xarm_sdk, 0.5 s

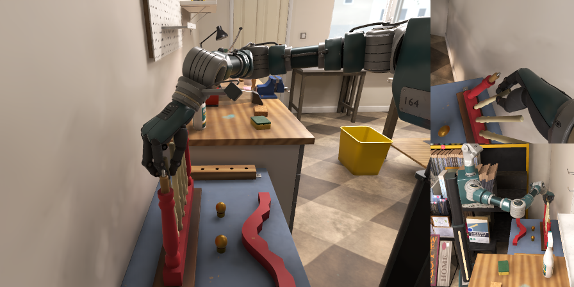R 636 -68 1034, 6 0 -100, 88 47 6, 4, tips 15 37 124, 24 54 125, 7 57 125, -10 43 56, -22 42 50. Base. Camera 653 389 1295, -23 -88 -41, -97 25 -1
arm.set_servo_cartesian([635.9, -68.3, 1034.2, 176.7, 1.7, 118.2])
arm.set_gripper_position(33)
arm.move_thumb(15.4, 36.7, 123.7)
arm.move_index(23.7, 54.1, 125.2)
arm.move_middle(6.6, 56.8, 125.0)
arm.move_ring(-9.7, 42.6, 55.8)
arm.move_little(-22.1, 41.9, 50.5)
base.move(0.0, 0.0, 0.0)

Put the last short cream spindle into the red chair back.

arm.set_servo_cartesian([636.8, -68.1, 1031.4, 176.7, 1.7, 118.2])
arm.set_gripper_position(0)
arm.move_thumb(16.3, 45.6, 120.8)
arm.move_index(22.6, 50.4, 123.6)
arm.move_middle(6.2, 52.8, 123.6)
arm.move_ring(-9.8, 42.7, 55.7)
arm.move_little(-21.8, 41.9, 50.4)
